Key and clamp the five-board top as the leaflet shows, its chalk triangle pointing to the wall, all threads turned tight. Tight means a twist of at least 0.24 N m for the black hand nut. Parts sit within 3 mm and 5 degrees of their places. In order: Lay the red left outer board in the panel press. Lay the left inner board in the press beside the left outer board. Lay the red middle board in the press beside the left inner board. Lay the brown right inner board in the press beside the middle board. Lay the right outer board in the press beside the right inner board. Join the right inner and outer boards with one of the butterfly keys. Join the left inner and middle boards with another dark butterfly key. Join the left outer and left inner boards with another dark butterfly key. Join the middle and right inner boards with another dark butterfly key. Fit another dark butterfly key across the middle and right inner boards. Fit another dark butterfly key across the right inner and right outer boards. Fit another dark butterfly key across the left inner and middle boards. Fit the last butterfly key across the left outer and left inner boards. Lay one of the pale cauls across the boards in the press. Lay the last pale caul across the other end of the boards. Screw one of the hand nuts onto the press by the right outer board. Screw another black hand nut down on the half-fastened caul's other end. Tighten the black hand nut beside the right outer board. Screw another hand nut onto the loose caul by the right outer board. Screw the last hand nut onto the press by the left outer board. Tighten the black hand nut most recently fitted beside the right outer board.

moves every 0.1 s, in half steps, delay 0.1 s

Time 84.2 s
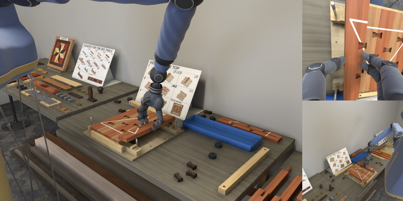C523 R494662562482598512430479568043t500469675i515534679m485534679e524506471

R504522494514500514500
R502516496510500512500
R498506498
R496504500
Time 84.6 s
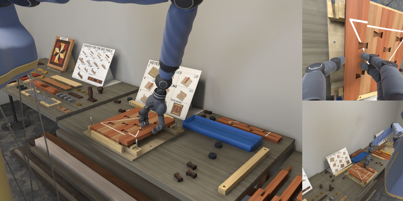C523 R495666562475595519432469566043t500469675i515534679m485534679e523506470

R496508500
R500506502
R502500502502500498500
R500500502
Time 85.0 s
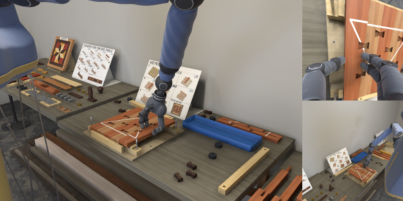C523 R495668563476595519432469566043t500469675i515534679m485534679e524507471

R498502498502500498500
R498502498504500498500
R496500498504500498500
R496498498t500528490i500473490m500473491
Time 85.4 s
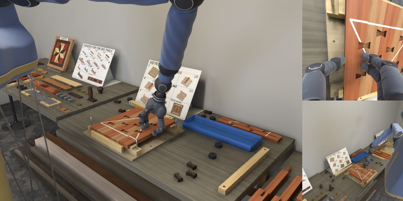C523 R495669562477595521431469566043t500469675i515534679m485534679e524507470

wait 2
R498498498t500514496i500486496m500486496
Rt500500499i500501500m500501500
Rt500498500i500502500m500502500
Rt500497500i500503500m500503500
Rt500496500i500504500m500504500
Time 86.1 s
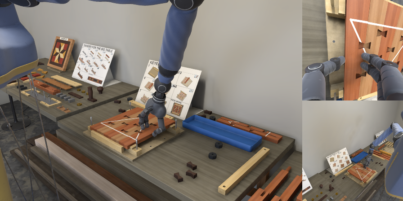C523 R495669562477595521431469566046t500467675i515535679m485535679e524507470

Rt500495501i500505500m500504500
R498496500t500495501i500503500
Ri500501499m500501499
hold
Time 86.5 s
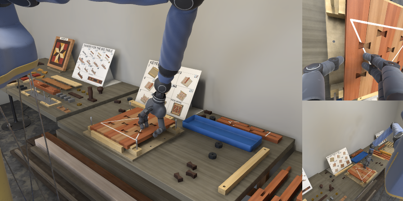C523 R495669562477595521431469565056t500461676i515539678m485539678e524507470

hold
Rt500499500
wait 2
R498484500t500501500i500499500
R502468502500500498500t500508499i500494499m500494499
R516456508498500496500t500503500i500497500m500497500
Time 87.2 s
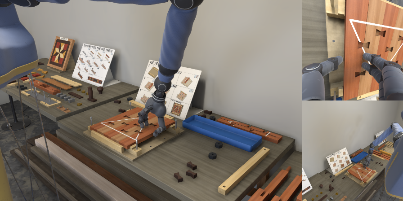C523 R495666563478595521431469566053t500462676i515538678m485538678e523506469

R534450518498500494500t500507499i500494499m500494499
R560458529498498492500t500517495i500486497m500486497
R583468541496498488500t500503500i500497500m500498500
R593478547496498486500t500494502i500503501m500503501
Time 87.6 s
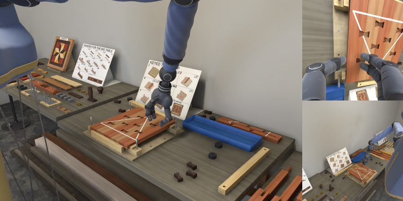C523 R509657569484597519429475565030t500475673i515527676m485528676e523504469

R597486549496496484500m500507502
R601494549496496482500
R599502547496498482500
R593516545496498484500
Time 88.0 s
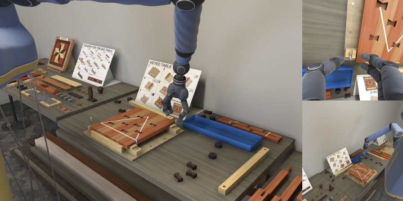C523 R535657581495599516425486564047t500464677i515534678m485534678e525508477

R591526547496496484500
R585530551498496486500e511532574
R581524559500498490500
R581512571500500492500
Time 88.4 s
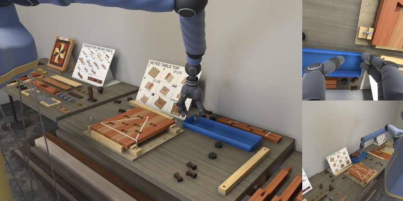C523 R552663592501599515422492562048t500464677i515534678m485534678e528515492

R577504575
R577500583
R575504581
R575510581e492538616
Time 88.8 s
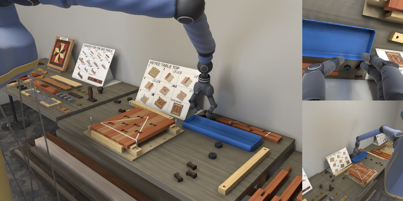C523 R570665609502599514422493563048t500464677i515534678m485534678e528523511

R573516581
R565520579
R553524575
R527520566
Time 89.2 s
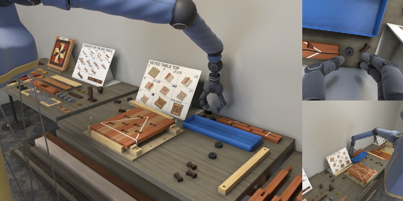C523 R585670627502599514423492563048t500464677i515534678m485534678e523531538

R499514556
R477508544
R466504534
R470500524
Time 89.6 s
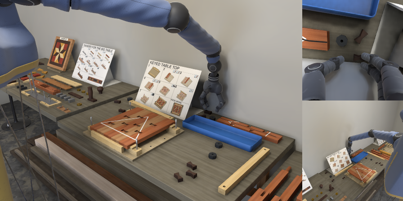C523 R582673638503599514422493563048t500464677i515534678m485534678e520535548

R480498514
R488498504
R494498500
hold
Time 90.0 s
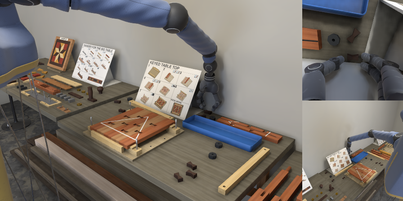C523 R580673640503599514423494563048t500464677i515534678m485534678e520535548

hold
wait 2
R496494496
hold
hold
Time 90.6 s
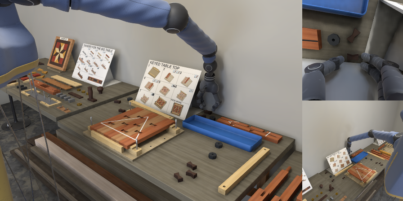C523 R580673640503599514423494563048t500464677i515534678m485534678e520535548

hold
R500502504
R502508508500498500500
R500516506
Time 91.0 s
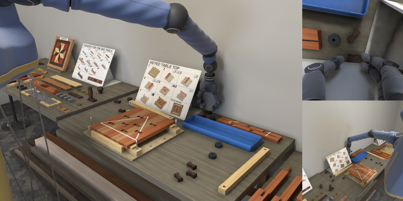C523 R580674640503599514422493563048t500464677i515534678m485534678e519537551

R498520502
R498516498
R496510498t500504500i500496500m500496500
R496504498t500511500i500489500m500489500
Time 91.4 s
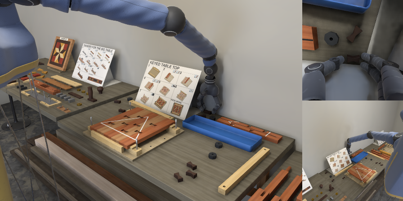C523 R581679641503599514422493562048t500464677i515534678m485534678e517540553

Rt500504499i500497500m500498500
Rt500502500i500498500m500498500
Rt500503499i500499500m500498500
Rt500510498i500493499m500493499
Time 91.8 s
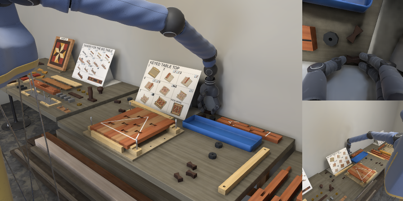C523 R581679641503599514422493562036t500470676i515529678m485529678e517540553

Rt500515496i500489497m500489497
R496496498t500515495i500489497m500487496
Rt500514495m500484496
Rt500512496i500495499
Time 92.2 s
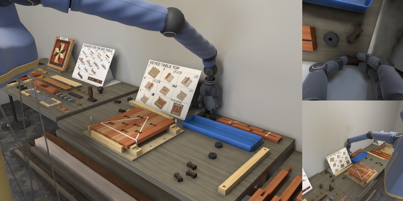C523 R581679641503599514422493562026t500476675i515518675m485529678e517540553

Rm500483495
Rm500482495
Rm500481495
hold
R496494498
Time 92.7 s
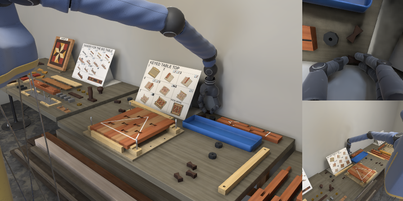C523 R581679641503599515422493562023t500477675i515515675m485530679e517540553

R496490496
R502486490
R510484482t500509498i500500501m500489497
R522478470t500502500i500505502m500493498
